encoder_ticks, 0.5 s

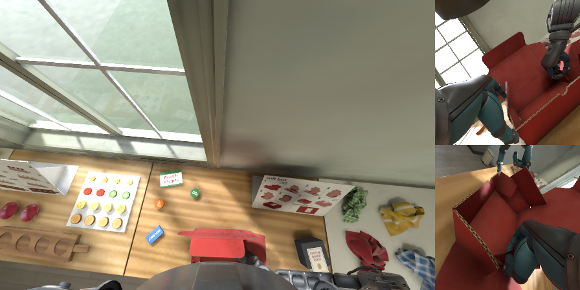R joints -14 45 -90 97 -73 -36 59, 0 -109 34, 33 -7 -94, 24 97 1, 0, tips 14 36 105, 20 49 106, 7 45 62, -10 43 55. L joints -38 25 -81 62 -117 -93 138, -97 120 100, 60 -13 -79, -76 18 -62, 53, tips 10 1 124, 15 -91 125, 6 -43 74, -10 -40 66. Torso joints 676. Base. Head 0 69. Camera 216 0 964, 36 0 -93, 0 -100 0
1892,2564,1029,3155,1217,1636,2720,0,14,36,105,20,49,106,7,45,62,-10,43,55,1620,2337,1122,2751,715,989,3620,53,10,1,124,15,-91,125,6,-43,74,-10,-40,66,676,0,0,2048,2048,2830

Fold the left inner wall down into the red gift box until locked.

1895,2556,1029,3136,1209,1641,2733,0,18,51,96,24,32,94,7,45,63,-10,43,56,1649,2398,1124,2876,741,1104,3561,39,17,-3,125,16,-91,125,6,-43,74,-10,-40,66,674,0,0,2048,2048,2829
